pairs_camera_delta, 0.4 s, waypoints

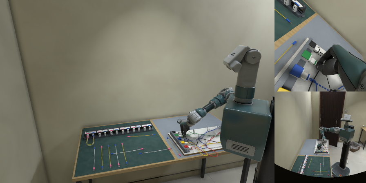R 355 332 1308, 3 95 30, -22 -28 93, 0, tips 16 41 124, 17 51 125, 6 44 71, -10 40 63, -21 39 57. Base. Camera 745, -2 -96 -29

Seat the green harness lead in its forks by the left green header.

position x=-4 y=+0 z=-1 rotation rx=+0.0 ry=+0.0 rz=+0.1 thumb thumb_x=+2 thumb_y=+28 thumb_z=-14 index index_x=+5 index_y=-28 index_z=-15 middle middle_x=+0 middle_y=+0 middle_z=-5 ring ring_x=+0 ring_y=+0 ring_z=-4 little little_x=+0 little_y=+1 little_z=-3 | base forward=+0 left=+0 turn_left=+0.1
